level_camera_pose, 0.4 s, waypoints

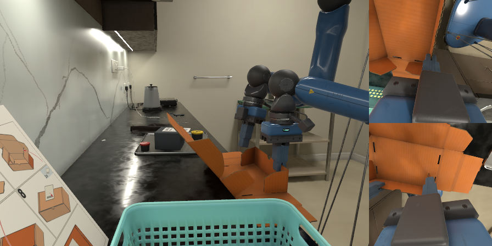R 194 221 803, -22 97 -12, -45 1 89, 0. L 257 246 654, 1 100 1, 99 -1 11, 2. Base. Camera 1167, 0 18 98, 100 1 0
R548555451478597488455501589000 L564562414501600501599499511002 B500500500

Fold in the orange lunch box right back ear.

R537555462493591460470537588000 L564562414501600501599499511000
